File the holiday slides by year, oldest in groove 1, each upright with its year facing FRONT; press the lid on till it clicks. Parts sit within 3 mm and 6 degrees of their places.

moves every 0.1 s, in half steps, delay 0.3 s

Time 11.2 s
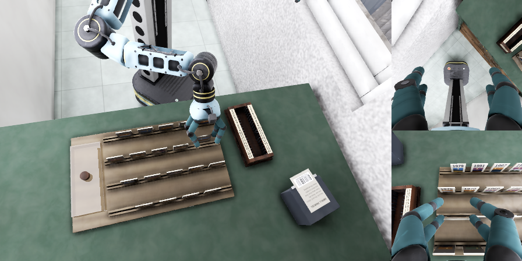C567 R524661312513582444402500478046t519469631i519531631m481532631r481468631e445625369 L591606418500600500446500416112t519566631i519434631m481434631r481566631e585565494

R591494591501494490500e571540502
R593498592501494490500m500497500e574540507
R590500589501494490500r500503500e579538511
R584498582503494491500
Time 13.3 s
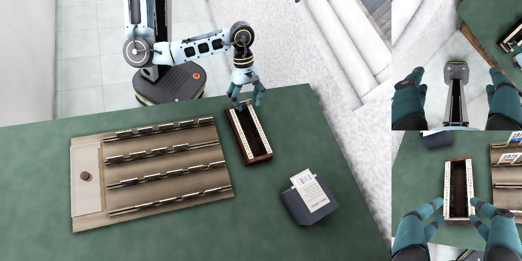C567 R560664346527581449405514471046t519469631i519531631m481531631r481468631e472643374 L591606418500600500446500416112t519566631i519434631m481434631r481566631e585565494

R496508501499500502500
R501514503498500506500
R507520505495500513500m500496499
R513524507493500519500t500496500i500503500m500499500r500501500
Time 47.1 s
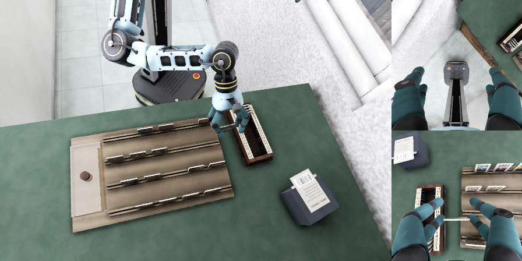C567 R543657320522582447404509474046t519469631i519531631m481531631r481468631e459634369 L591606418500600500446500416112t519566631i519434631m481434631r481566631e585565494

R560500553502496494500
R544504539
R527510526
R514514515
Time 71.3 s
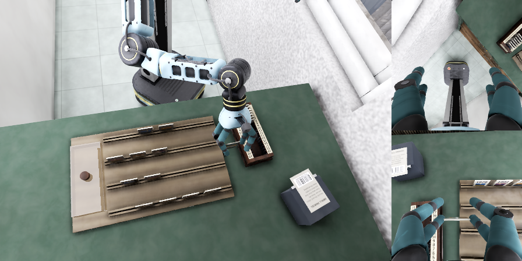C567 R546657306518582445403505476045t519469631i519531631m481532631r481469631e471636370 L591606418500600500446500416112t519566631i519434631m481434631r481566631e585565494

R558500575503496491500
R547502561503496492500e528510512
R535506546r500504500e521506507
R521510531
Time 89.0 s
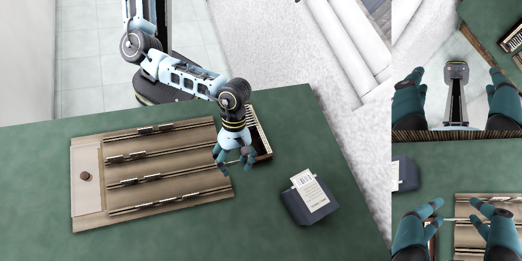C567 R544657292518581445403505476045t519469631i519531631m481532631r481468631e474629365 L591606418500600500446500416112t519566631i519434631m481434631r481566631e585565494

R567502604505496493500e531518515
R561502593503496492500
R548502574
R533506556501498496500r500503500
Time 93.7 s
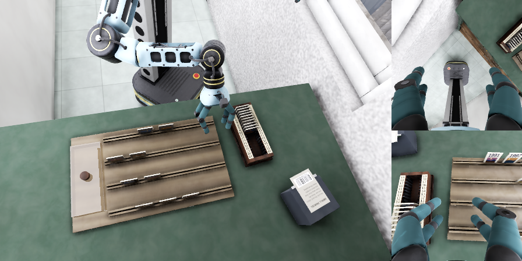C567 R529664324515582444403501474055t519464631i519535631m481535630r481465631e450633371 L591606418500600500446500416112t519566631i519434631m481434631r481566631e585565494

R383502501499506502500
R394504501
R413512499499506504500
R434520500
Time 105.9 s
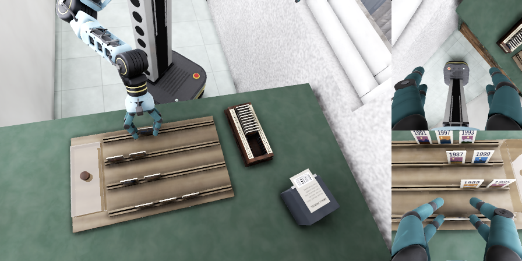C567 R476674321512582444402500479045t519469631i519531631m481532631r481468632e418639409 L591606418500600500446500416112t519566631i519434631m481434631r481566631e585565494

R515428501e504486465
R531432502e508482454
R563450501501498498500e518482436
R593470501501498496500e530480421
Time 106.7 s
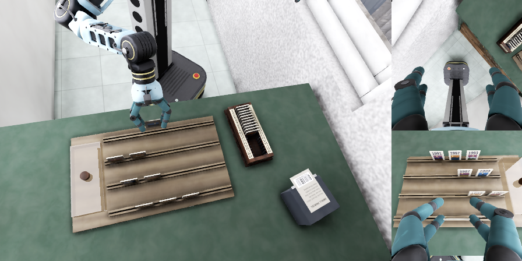C567 R485657321513582444402501478045t519469631i519531631m481532631r481469631e421636397 L591606418500600500446500416112t519566631i519434631m481434631r481566631e585565494

R623500501503496492500m500497499e561436409
R620500502503496492500e574454422
R617500499503498492500e591500445
R619498499501496492500r500503500e606538465
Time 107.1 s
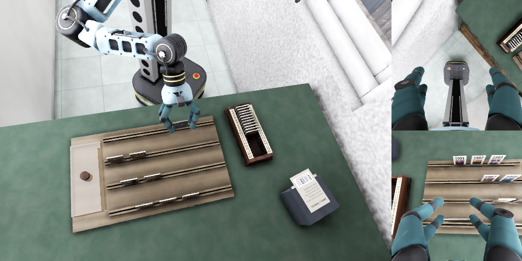C567 R507657320517582445403504476045t519469631i519531631m481532631r481468631e429629381 L591606418500600500446500416112t519566631i519434631m481434631r481566631e585565494

R625498501501494492500
R628500502501494492500m500498500
R628500502501494492500
R628498504
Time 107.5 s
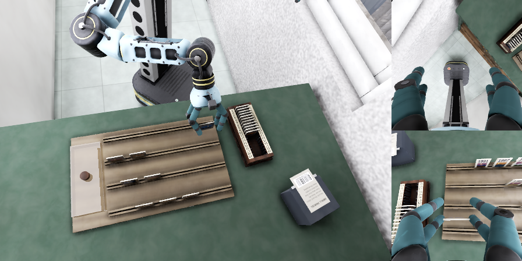C567 R527657320519582446403507476045t519469631i519531631m481531631r481468631e444626370 L591606418500600500446500416112t519566631i519434631m481434631r481566631e585565494

R619496505498494493500
R606496505
R583500504500496494500
R562504505
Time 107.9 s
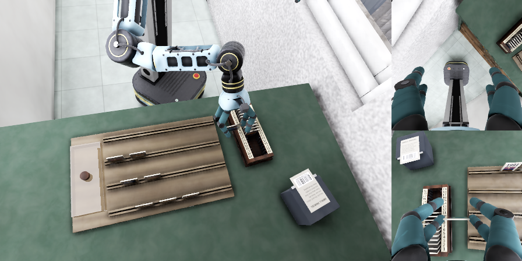C567 R549657319523582448404511474045t519469631i519531631m481531631r481469631e466634368 L591606418500600500446500416112t519566631i519434631m481434631r481566631e585565494

R539510505
R521514505499498497500
hold
hold
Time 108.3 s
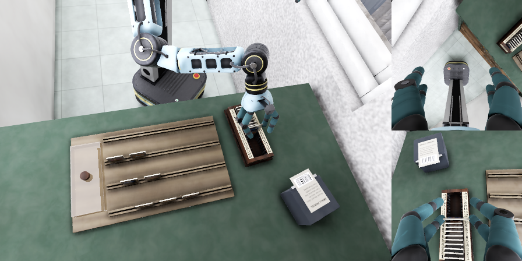C567 R565657319526582449405513472045t519469631i519531631m481531631r481469631e481635370 L591606418500600500446500416112t519566631i519434631m481434631r481566631e585565494

Rm500498500
hold
hold
hold
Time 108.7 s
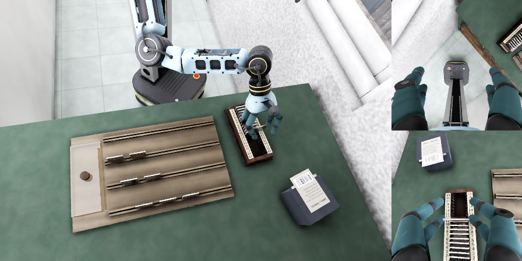C567 R567659319527581449405514472045t519469631i519531631m481531631r481470631e482636370 L591606418500600500446500416112t519566631i519434631m481434631r481566631e585565494

Rm500499500r500501499
hold
hold
Rm500499501
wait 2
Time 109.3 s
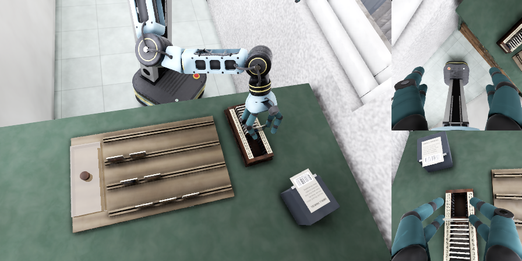C567 R568659319527581449405514471045t519469631i519531631m481531631r481470631e482636370 L591606418500600500446500416112t519566631i519434631m481434631r481566631e585565494

Rm500499500
Rr500500501
Rm500499499
hold
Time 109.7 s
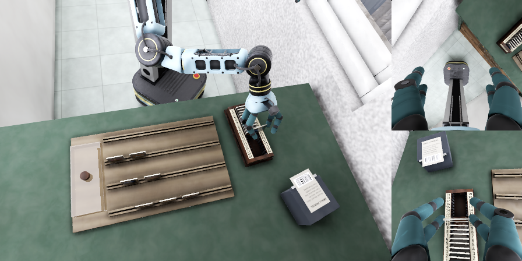C567 R568659319527581449405514471045t519469631i519531631m481531632r481469630e482636370 L591606418500600500446500416112t519566631i519434631m481434631r481566631e585565494

hold
hold
hold
hold
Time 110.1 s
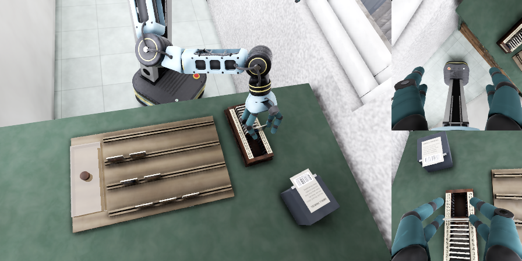C567 R568659319527581449405514471045t519469631i519531631m481531631r481469631e482636370 L591606418500600500446500416112t519566631i519434631m481434631r481566631e585565494

hold
hold
Rm500501500
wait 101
R497520503
R495536502e490506503
R495540502e490506503
R495532502
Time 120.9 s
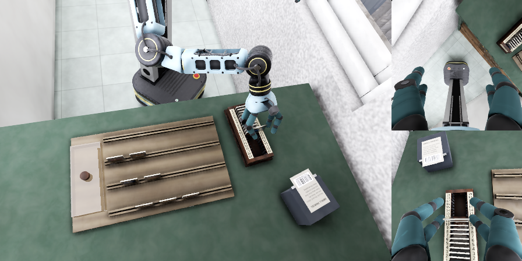C567 R568659319527581449405514471045t519469631i519531631m481531631r481469631e482636370 L591606418500600500446500416112t519566631i519434631m481434631r481566631e585565494

R495520502
R493512502
R493506502
R494506500
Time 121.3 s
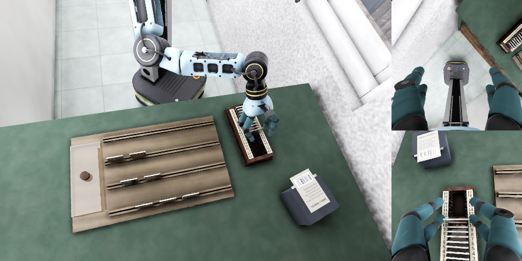C567 R567664319527581449405514471045t519469631i519531631m481531631r481469631e481637371 L591606418500600500446500416112t519566631i519434631m481434631r481566631e585565494

R496508501499500502500
R501512503498500506500
R508518507495500513500
R514524507493500519500t500496500i500504500m500503500r500496499
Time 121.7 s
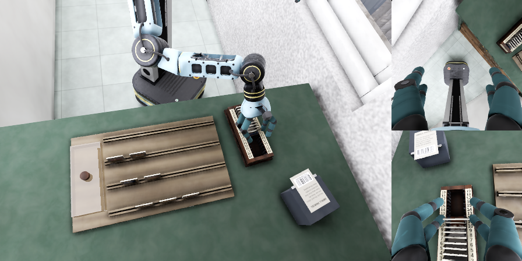C567 R566666319527581449405514471045t519469631i519531631m481531631r481469631e480638371 L591606418500600500446500416112t519566631i519434631m481434631r481566631e585565494

R514526507493500519500m500503500
R511524506495500515500t500495500i500505500m500504499r500494499
R506516506m500503500r500497500
hold
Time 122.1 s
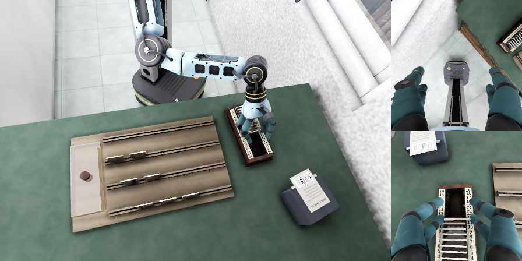C567 R567669319522582447405507471047t519469631i519532631m481533631r481468631e483638372 L591606418500600500446500416112t519566631i519434631m481434631r481566631e585565494

hold
hold
hold
R497498501501500496500m500499500
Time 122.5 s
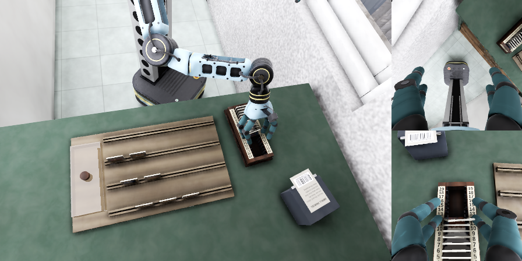C567 R568672319516582445404500471056t519464631i519536631m481537631r481463631e487638373 L591606418500600500446500416112t519566631i519434631m481434631r481566631e585565494

R496496501504500489500
R494494500505500480500
R494492500507500475500
R492492499508500471500
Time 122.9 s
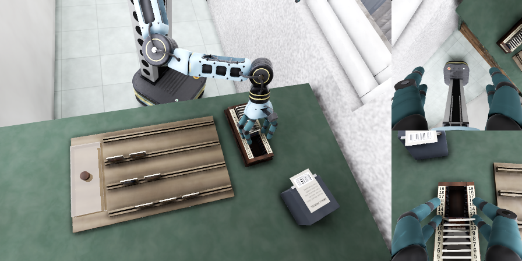C567 R568672320517582445404501471056t519464631i519536631m481537631r481463631e486638373 L591606418500600500446500416112t519566631i519434631m481434631r481566631e585565494

R492492499509500469500
R490492499509500467500
R489492500509500469500
R492492499507500473500e462502499
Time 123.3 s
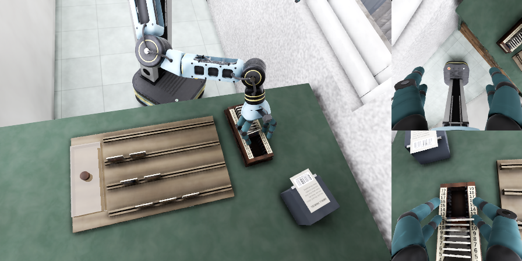C567 R568671319528581449405515471056t519464631i519536631m481537631r481463631e481639373 L591606418500600500446500416112t519566631i519434631m481434631r481566631e585565494

R493494502505500479500
R496496501
R497498503502500494500
R499500502
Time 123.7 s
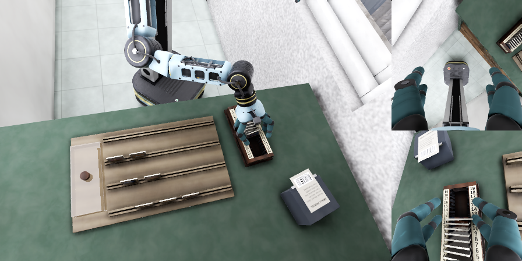C567 R567670319543577453410533473056t519464631i519536631m481537631r481463631e473641373 L591606418500600500446500416112t519566631i519434631m481434631r481566631e585565494

hold
hold
hold
R497502501t500505500i500495500m500495500r500505500
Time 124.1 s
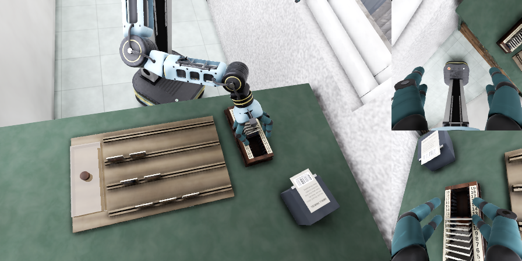C567 R566669319547575454412539473056t519464631i519536631m481537631r481463631e470641373 L591606418500600500446500416112t519566631i519434631m481434631r481566631e585565494

R496502501
R493502502r500505500
Rt500503500i500495500m500494500r500505500
Rt500500501i500499500m500499500r500501500
R497500501m500499500r500501500
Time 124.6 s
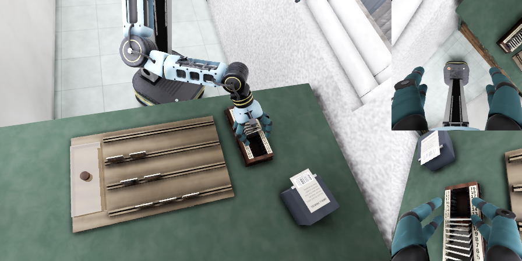C567 R566669319547575454412539473050t519467631i519533631m481534631r481466631e470641373 L591606418500600500446500416112t519566631i519434631m481434631r481566631e585565494

hold
Rr500502500
Rt500501499
Rm500498499
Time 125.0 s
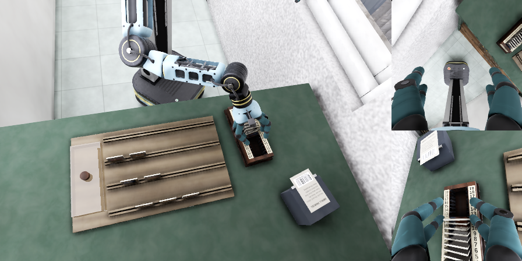C567 R565669319547575454412539473046t519468632i519531631m481532631r481468631e469641373 L591606418500600500446500416112t519566631i519434631m481434631r481566631e585565494

Rr500502500
hold
R499498504499500502500m500498500r500503500
R497494503498500506500
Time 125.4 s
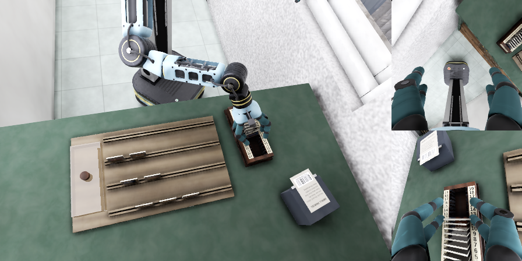C567 R565669318547575454412539473046t519469631i519531631m481532631r481468631e469641373 L591606418500600500446500416112t519566631i519434631m481434631r481566631e585565494

R499490504495500513500
R503488503493500519500m500497500
R507490505494500523500
R509490505493500525500
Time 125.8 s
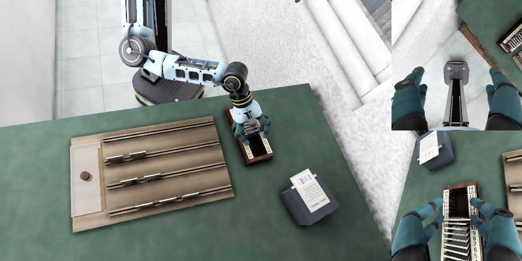C567 R565669319545576454411537473046t519469631i519531631m481532631r481468631e470641373 L591606418500600500446500416112t519566631i519434631m481434631r481566631e585565494

R508492507491500525500
R506494506493500521500m500496500r500503499
R505496504495500515500
R503498503
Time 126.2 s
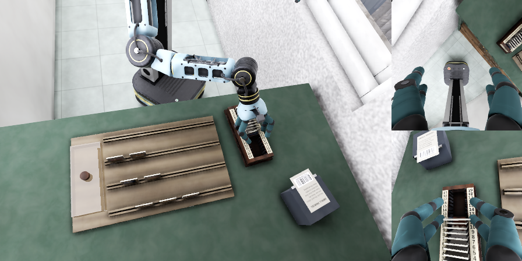C567 R566667319535580451407523472046t519469631i519531631m481532631r481468631e475639372 L591606418500600500446500416112t519566631i519434631m481434631r481566631e585565494

R501498503499500504500
Rr500504500
R499500504
Rm500496499
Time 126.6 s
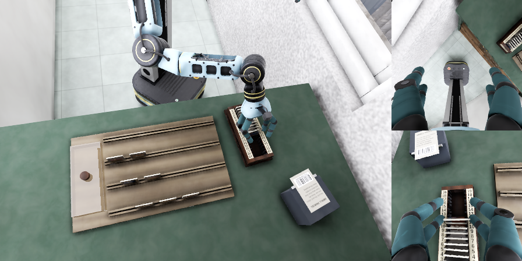C567 R567667319528581448405514471046t519469631i519531631m481532631r481468631e480638371 L591606418500600500446500416112t519566631i519434631m481434631r481566631e585565494

hold
hold
hold
R497500501499500502500
R497502501r500505499
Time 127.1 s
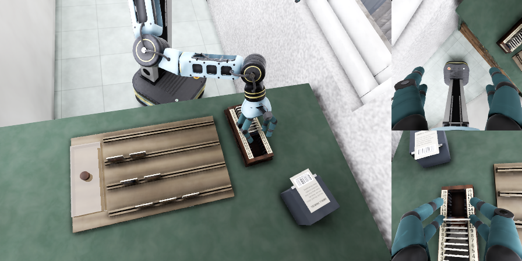C567 R567666319527581448405514471046t519469631i519531631m481531631r481468631e480638371 L591606418500600500446500416112t519566631i519434631m481434631r481566631e585565494

R499506502499500504500
R503510503498500506500
R505512504497500509500
R507518505496500511500
R509522505495500515500
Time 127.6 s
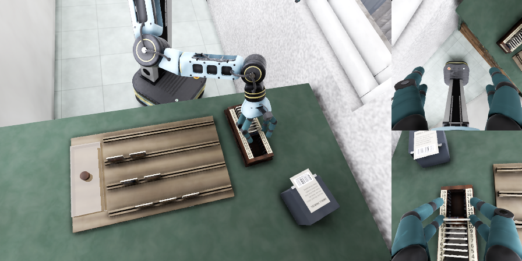C567 R567667319527581448405513471046t519469631i519531631m481531631r481468631e480638371 L591606418500600500446500416112t519566631i519434631m481434631r481566631e585565494

R506524506495500513500
R506522506495500513500
Rr500505499
hold
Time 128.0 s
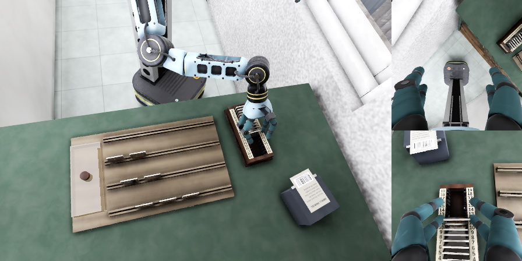C567 R568670319521582447404506471046t519469631i519531631m481531631r481468631e484638372 L591606418500600500446500416112t519566631i519434631m481434631r481566631e585565494

hold
hold
R499502504t500496500i500503500m500499500r500501500
Rt500494500i500505500m500502500r500498500
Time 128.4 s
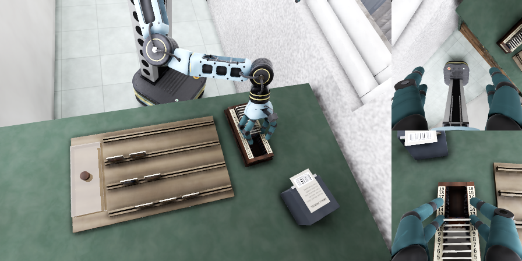C567 R569673319516582445404500471046t519469631i519531631m481532631r481469631e487638373 L591606418500600500446500416112t519566631i519434631m481434631r481566631e585565494

Ri500505500m500503500r500498500
Rm500503500r500497500
R499500502m500503500r500497500
Rr500497500
hold
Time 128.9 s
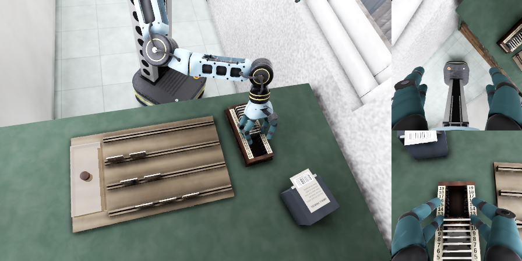C567 R568673320516582445404500471054t519464631i519535631m481533631r481467631e487638373 L591606418500600500446500416112t519566631i519434631m481434631r481566631e585565494

hold
R499494502t500501500i500499500m500499500r500501500
R499486502r500501500
R495470502
R489458502
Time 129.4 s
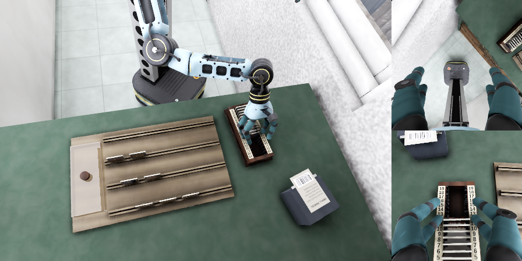C567 R569673320516582445404500471056t519463631i519536631m481536631r481464631e487638373 L591606418500600500446500416112t519566631i519434631m481434631r481566631e585565494

R465458496e472484482
R438466489
R409480481500502500500
R393488479
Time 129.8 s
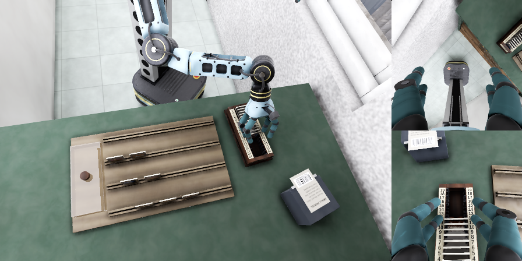C567 R568669320517582445404500471055t519464631i519536631m481535631r481465631e486637372 L591606418500600500446500416112t519566631i519434631m481434631r481566631e585565494

R383494476
R381498477499502502500
R379500477499504502500e388458493
R379502477e389442495
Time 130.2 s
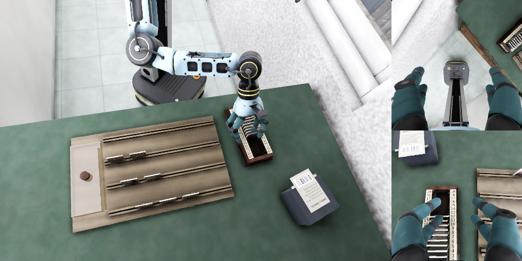C567 R555664317517582445404501472055t519464631i519535631m481535631r481465631e473635369 L591606418500600500446500416112t519566631i519434631m481434631r481566631e585565494

R377502476502504501500
R379500477e397422509
R382498480e409450525
R386498481e425502544
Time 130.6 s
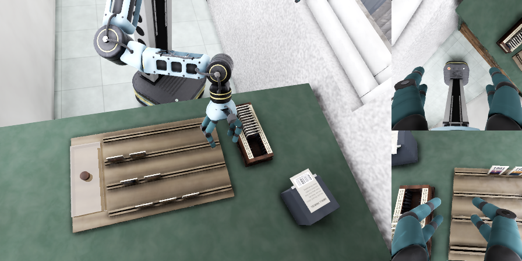C567 R534664312516581444404500473055t519464631i519535631m481535631r481465631e453629368 L591606418500600500446500416112t519566631i519434631m481434631r481566631e585565494

R381498477499502502500e435538560
R377500476499504502500
R373500475499506504500
R373502477
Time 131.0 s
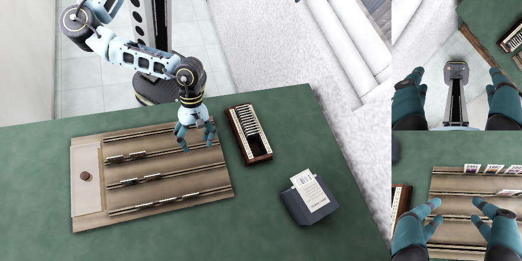C567 R514664308516582445404501473055t519464631i519535631m481535631r481465631e436621372 L591606418500600500446500416112t519566631i519434631m481434631r481566631e585565494

R373502477
R374504477499504502500e468518550
R377504476499506502500
R379502477
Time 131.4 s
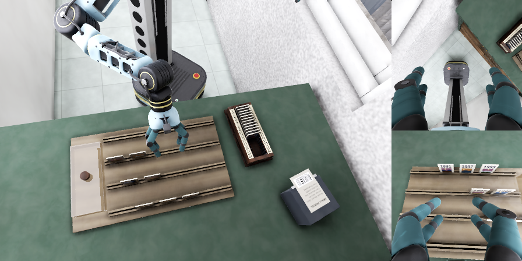C567 R493663304515582445403501475055t519464631i519535631m481535631r481465631e427629384 L591606418500600500446500416112t519566631i519434631m481434631r481566631e585565494

R386502479
R398504483
R420512487
R438520489499504502500
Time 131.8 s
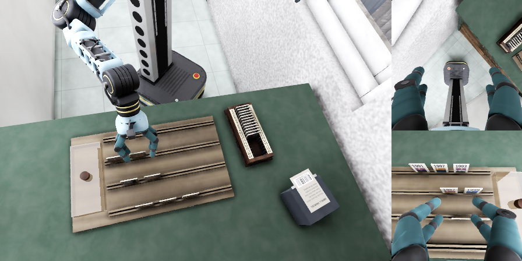C567 R472663299514582444403501477055t519464631i519535631m481535631r481465631e421632392 L591606418500600500446500416112t519566631i519434631m481434631r481566631e585566494

R461528495e495498507
R479530499
R491522501
hold
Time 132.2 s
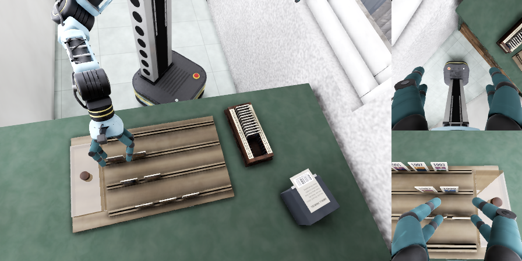C567 R456665296513582444403500477055t519464631i519535631m481535631r481465631e420634396 L591606418500600500446500416112t519566631i519434631m481434631r481566631e585566494

hold
hold
R502510505
R505520504
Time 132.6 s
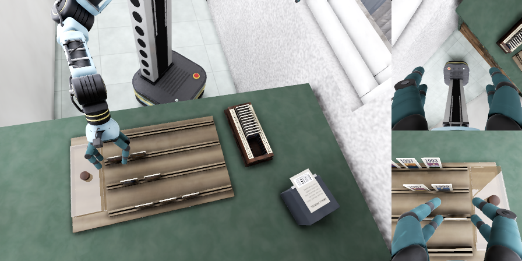C567 R454669295512582444402500478055t519464631i519535631m481535631r481465631e419634397 L591606418500600500446500416112t519566631i519434631m481434631r481566631e585565494

R505526504
R501522503t500505500i500496500m500496500r500504500
R499516502t500504500i500495500m500495500r500505500
R499510504t500504500i500496500m500497500r500503500
